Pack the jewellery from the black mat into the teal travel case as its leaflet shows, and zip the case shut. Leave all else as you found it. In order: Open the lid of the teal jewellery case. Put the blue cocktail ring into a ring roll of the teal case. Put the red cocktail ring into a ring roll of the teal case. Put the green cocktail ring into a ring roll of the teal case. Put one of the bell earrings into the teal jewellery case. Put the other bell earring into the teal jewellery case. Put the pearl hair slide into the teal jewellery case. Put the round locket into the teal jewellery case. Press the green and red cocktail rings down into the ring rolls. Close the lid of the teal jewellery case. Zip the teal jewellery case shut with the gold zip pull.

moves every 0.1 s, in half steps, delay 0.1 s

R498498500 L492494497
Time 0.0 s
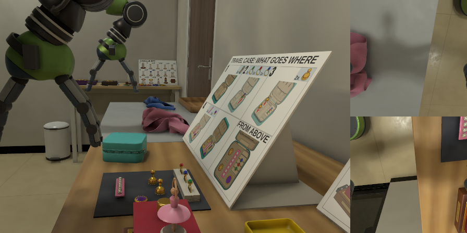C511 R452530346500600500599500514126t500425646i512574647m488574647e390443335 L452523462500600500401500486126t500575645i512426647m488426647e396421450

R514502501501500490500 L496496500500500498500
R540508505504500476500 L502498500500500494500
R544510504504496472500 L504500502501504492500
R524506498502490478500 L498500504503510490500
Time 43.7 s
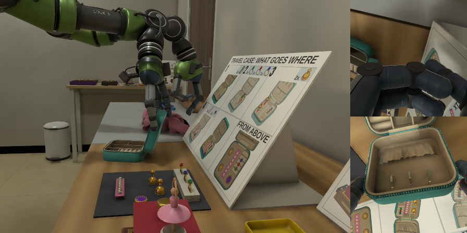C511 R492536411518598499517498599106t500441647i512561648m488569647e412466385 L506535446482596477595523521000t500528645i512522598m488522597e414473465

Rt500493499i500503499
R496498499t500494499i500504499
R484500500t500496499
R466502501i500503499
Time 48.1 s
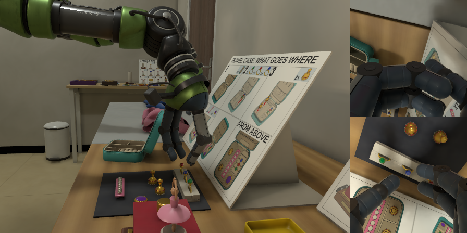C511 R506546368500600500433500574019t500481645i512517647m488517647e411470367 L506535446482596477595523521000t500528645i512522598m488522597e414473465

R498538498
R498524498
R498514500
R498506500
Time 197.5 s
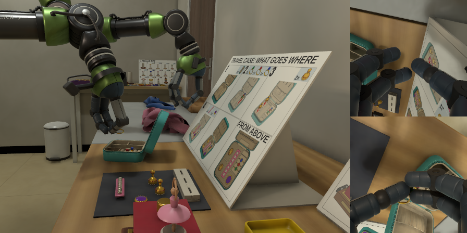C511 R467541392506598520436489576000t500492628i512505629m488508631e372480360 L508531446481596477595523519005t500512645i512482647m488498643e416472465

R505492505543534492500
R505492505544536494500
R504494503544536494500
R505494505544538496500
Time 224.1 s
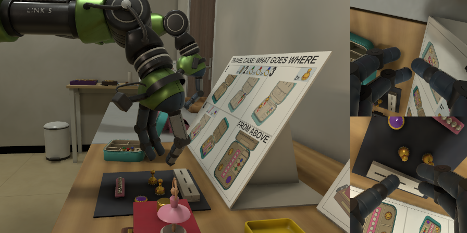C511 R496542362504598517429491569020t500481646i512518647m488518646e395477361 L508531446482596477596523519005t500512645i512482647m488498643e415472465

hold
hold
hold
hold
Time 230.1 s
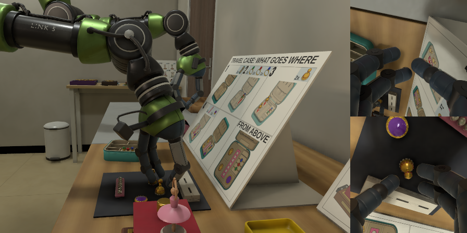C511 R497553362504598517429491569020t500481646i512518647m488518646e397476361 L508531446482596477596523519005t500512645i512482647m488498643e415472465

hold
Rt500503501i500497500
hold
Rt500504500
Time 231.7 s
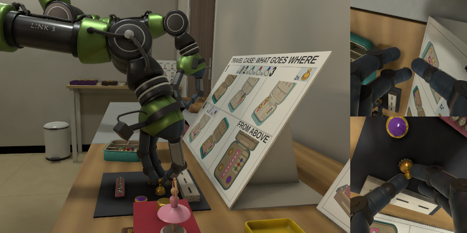C511 R497553362504598517429491569006t500491646i512510647m488518646e397476361 L508531446482596477596523519005t500512645i512482647m488498643e415472465

hold
hold
hold
R498492500
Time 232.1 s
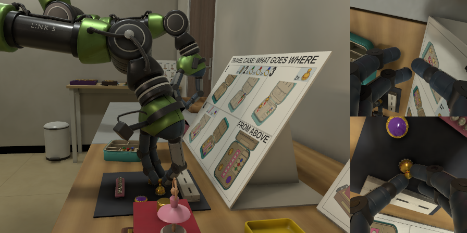C511 R497553362504598517429491569006t500491646i512510647m488518646e397476361 L508531446482596477596523519005t500512645i512482647m488498643e415472465

R498478500
R496460501
R484446504
R469440508
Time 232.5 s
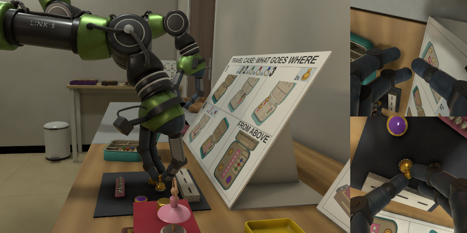C511 R497550362504598517428491569006t500491646i512510647m488518646e397476361 L508531446482596477596523519005t500512645i512482647m488498643e415472465

R444448518
R423462528
R413478542
R417490557
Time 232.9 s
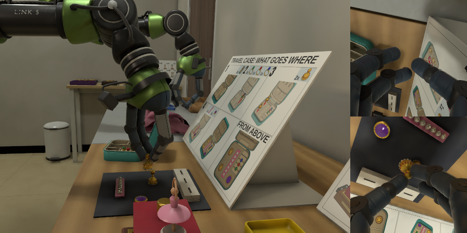C511 R487541366505598517429491569006t500491646i512510647m488518646e384479361 L508531446482596477596523519005t500512645i512482647m488498643e415472465

R436496577
R458500596
R479500612
R492500620
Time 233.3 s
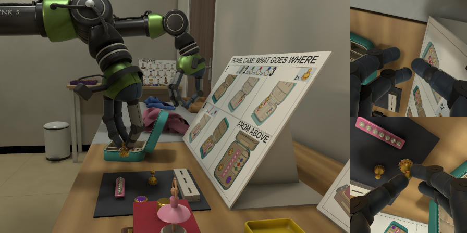C511 R477540377505598517429492569006t500491646i512510647m488518646e378480361 L508531446482596477596523519005t500512645i512482647m488498643e415472465

R496498626
R496498626
R496498626
R498500621
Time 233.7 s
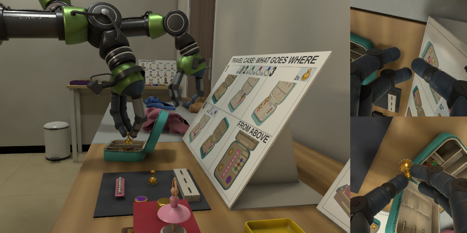C511 R477540401504599517429491569006t500491646i512510647m488518646e385478367 L508531446482596477596523519005t500512645i512482647m488498643e415472465

R498502607 L498498500
R498506589
R498508559
R499508534
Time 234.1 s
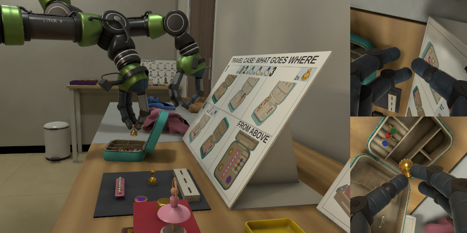C511 R477541419504598517429491569006t500491646i512510647m488518646e391476374 L508531446482596477596523519005t500512645i512482647m488498643e415472465

R498504514
hold
hold
hold
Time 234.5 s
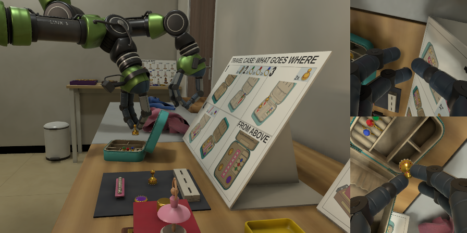C511 R477542422504598517429491569006t500491646i512510647m488518646e392476375 L508531446482596477596523519005t500512645i512482647m488498643e415472465

hold
hold
hold
hold
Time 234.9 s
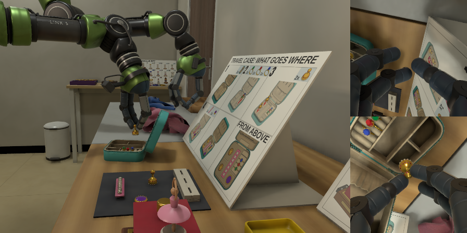C511 R477542422504598517429491569006t500491646i512510647m488518646e392476375 L508531446482596477596523519005t500512645i512482647m488498643e415472465

hold
hold
hold
hold
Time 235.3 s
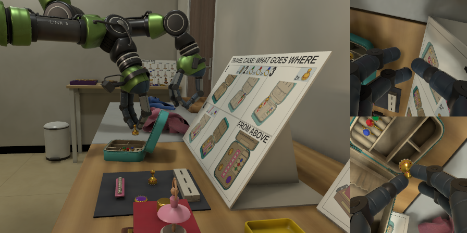C511 R477542422504598517429491569006t500491646i512510647m488518646e391476375 L508531446482596477596523519005t500512645i512482647m488498643e415472465

hold
hold
hold
hold
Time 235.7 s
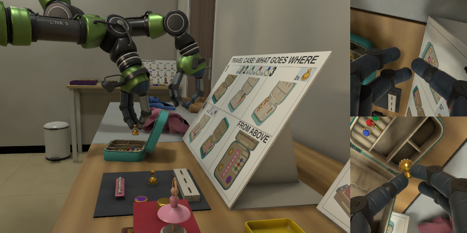C511 R477542422504598517429491569006t500491646i512510647m488518646e391476375 L508531446482596477596523519005t500512645i512482647m488498643e415472465

hold
hold
hold
hold
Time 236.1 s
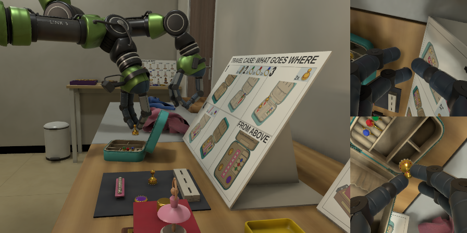C511 R477542422504598517429491569006t500491646i512510647m488518646e391476375 L508531446482596477596523519005t500512645i512482647m488498643e415472465

hold
hold
hold
hold
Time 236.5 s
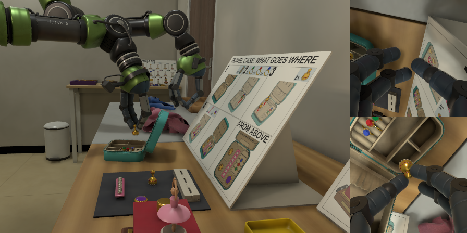C511 R477542422504598517429491569006t500491646i512510647m488518646e391476375 L508531446482596477596523519005t500512645i512482647m488498643e415472465

hold
hold
hold
hold
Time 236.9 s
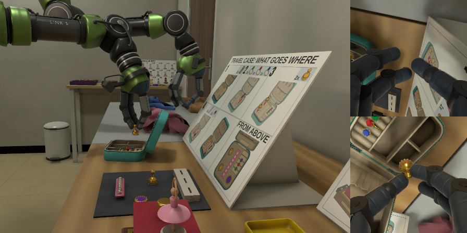C511 R477542422504598517429491569006t500491646i512510647m488518646e391476375 L508531446482596477596523519005t500512645i512482647m488498643e415472465

hold
hold
hold
hold
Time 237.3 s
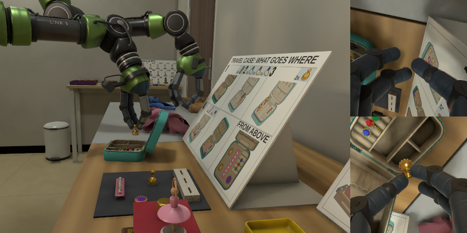C511 R477542422504598517429491569006t500491646i512510647m488518646e391476375 L508531446482596477596523519005t500512645i512482647m488498643e415472465

hold
hold
hold
hold
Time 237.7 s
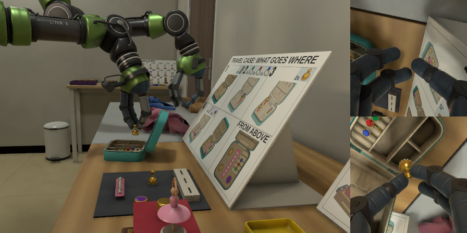C511 R477542422504598517429491569006t500491646i512510647m488518646e391476375 L508531446482596477596523519005t500512645i512482647m488498643e415472465

hold
hold
hold
R498508500500498500500
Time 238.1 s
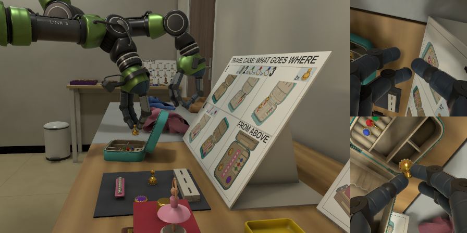C511 R477542422504598517429491569006t500491646i512510647m488518646e391476375 L508531446482596477596523519005t500512645i512482647m488498643e415472465

R498518500
R498530500500498500500
R498538500500498500500
R498540500
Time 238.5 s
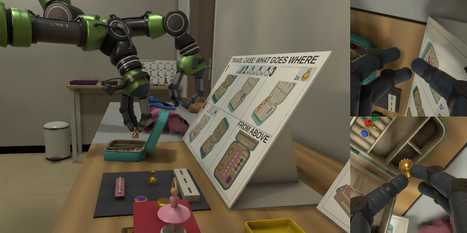C511 R477546422504598517428491569006t500491646i512510647m488518646e392476375 L508531446482596477596523519005t500512645i512482647m488498643e415472465

R498534500
R498524500
R498514500
hold
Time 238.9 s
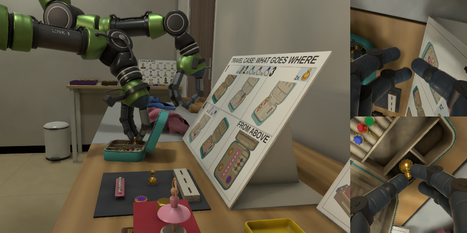C511 R477551423504598517427491568006t500491646i512510647m488518646e393476376 L508531446482596477596523519005t500512645i512482647m488498643e415472465

hold
hold
hold
hold
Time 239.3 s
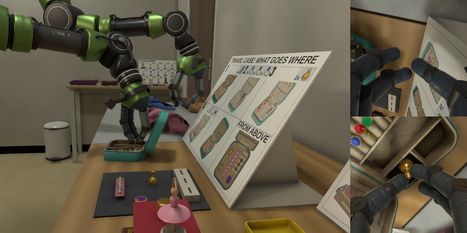C511 R477552423504598517427491568006t500491646i512510647m488518646e393476376 L508531446482596477596523519005t500512645i512482647m488498643e415472465

hold
hold
hold
Rt500500499i500496499
